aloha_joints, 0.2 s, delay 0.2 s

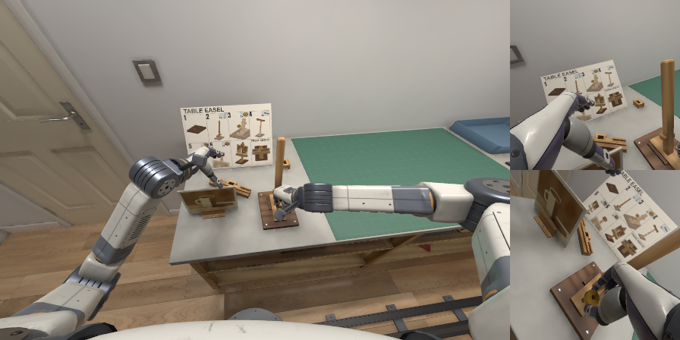R joints 74 46 -101 123 -145 57 -117, 462 -86 76, 0 0 -100, 86 51 0, 15, tips 15 24 124, 15 64 126, 7 45 64, -10 42 56, -22 41 51. L joints 21 31 -19 133 27 -78 54, 519 126 225, 27 -48 -84, -96 -10 -25, 96, tips 15 12 123, 21 -106 124, 4 -106 125, -13 -107 122, -28 -104 102. Torso joints 718. Base. Camera 131 2 628, 69 1 -72, 2 -100 0
[0.364, 0.538, -0.331, 2.314, 0.478, -1.355, 0.945, 1.00, 0.015, 0.012, 0.123, 0.021, -0.106, 0.124, 0.004, -0.106, 0.125, -0.013, -0.107, 0.122, -0.028, -0.104, 0.102, 1.296, 0.803, -1.761, 2.152, -2.538, 0.995, -2.037, 0.16, 0.015, 0.024, 0.124, 0.015, 0.064, 0.126, 0.007, 0.045, 0.064, -0.010, 0.042, 0.056, -0.022, 0.041, 0.051, 0.718, 0.000, 0.000, 0.000]

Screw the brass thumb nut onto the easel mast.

[0.364, 0.538, -0.331, 2.314, 0.478, -1.355, 0.945, 1.00, 0.015, 0.012, 0.123, 0.021, -0.106, 0.124, 0.004, -0.106, 0.125, -0.013, -0.107, 0.122, -0.028, -0.104, 0.102, 1.263, 0.786, -1.761, 2.126, -2.579, 1.014, -1.991, 0.00, 0.016, 0.038, 0.122, 0.017, 0.051, 0.122, 0.007, 0.045, 0.064, -0.010, 0.042, 0.056, -0.022, 0.041, 0.051, 0.718, 0.000, 0.000, 0.000]
